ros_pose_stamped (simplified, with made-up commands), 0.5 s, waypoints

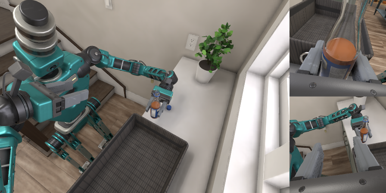R 314 -67 1286, 9 90 -44, 100 -9 1, 56. L 467 147 1018, 3 -98 -21, -100 -3 0, 50. Camera 620 -225 1606, -30 56 -77, 87 49 1
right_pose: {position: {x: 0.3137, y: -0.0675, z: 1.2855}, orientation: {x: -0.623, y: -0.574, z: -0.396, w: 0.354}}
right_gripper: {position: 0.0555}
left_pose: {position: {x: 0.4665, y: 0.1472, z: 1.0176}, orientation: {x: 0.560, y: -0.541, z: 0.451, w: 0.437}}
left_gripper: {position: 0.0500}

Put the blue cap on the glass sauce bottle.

right_pose: {position: {x: 0.3664, y: 0.0426, z: 1.2655}, orientation: {x: -0.674, y: -0.536, z: -0.395, w: 0.321}}
right_gripper: {position: 0.0460}
left_pose: {position: {x: 0.4534, y: 0.2316, z: 1.0676}, orientation: {x: 0.585, y: -0.511, z: 0.473, w: 0.415}}
left_gripper: {position: 0.0399}
